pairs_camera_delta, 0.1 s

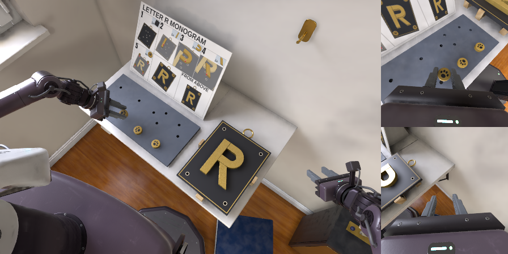R 409 146 812, -12 -26 96, 98 -19 7, 40. L -263 -57 979, 65 27 71, 10 89 -43, 32. Base. Camera 906, -2 -44 -90

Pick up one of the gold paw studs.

R: position x=+0 y=+0 z=+0 | L: position x=+12 y=+2 z=-3 rotation rx=-0.1 ry=-1.1 rz=-2.2 grip=-31 | base forward=+0 left=+0 turn_left=+0.0
